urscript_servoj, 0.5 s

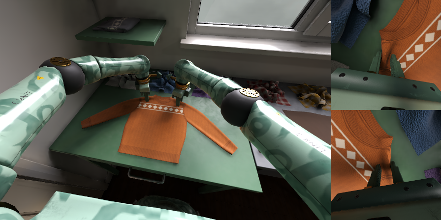R joints 88 -12 -91 23 111 -93 -5, 630 -7 774, 0 1 -100, 93 -37 -1, 26. L joints 97 17 -112 51 125 -81 -16, 640 184 774, -1 -2 -100, -95 -31 1, 24. Torso joints 242. Base. Head 8 52. Camera 181 10 1268, 61 8 -79, 14 -99 0
servoj([1.5345, -0.2038, -1.5877, 0.4024, 1.9395, -1.6195, -0.0864]) # right
rq_move(196) # right
servoj([1.6911, 0.3052, -1.9501, 0.8954, 2.1871, -1.4176, -0.2815]) # left
rq_move(198) # left
set_torso([0.242])
set_base([0.000, 0.000, 0.0000])
set_head([0.1380, 0.9091])

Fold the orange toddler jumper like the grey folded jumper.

servoj([1.5321, -0.2048, -1.5958, 0.4073, 1.9271, -1.6125, -0.0797]) # right
rq_move(209) # right
servoj([1.6879, 0.3022, -1.9552, 0.8944, 2.1724, -1.4088, -0.2779]) # left
rq_move(208) # left
set_head([0.1385, 0.9067])
